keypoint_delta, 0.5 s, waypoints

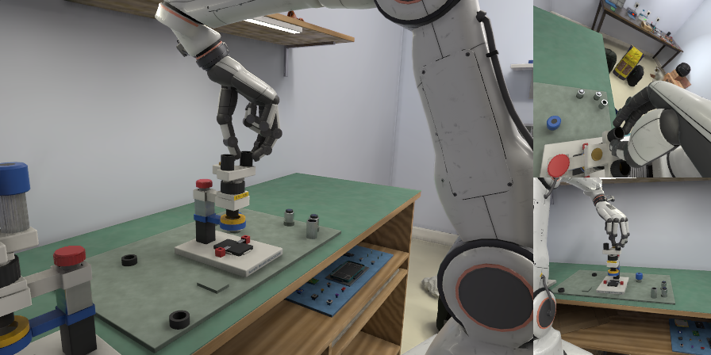R -43 112 798, -4 100 4, 93 3 36, 22, tips 21 45 176, 34 90 178, 9 86 177, -14 61 79, -31 59 72. Base. Camera 359, 0 21 98, 100 -1 0

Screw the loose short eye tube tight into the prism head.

R503499500524503469477498533t500497500i500502500m500505500r500498506l500498505 B500500500
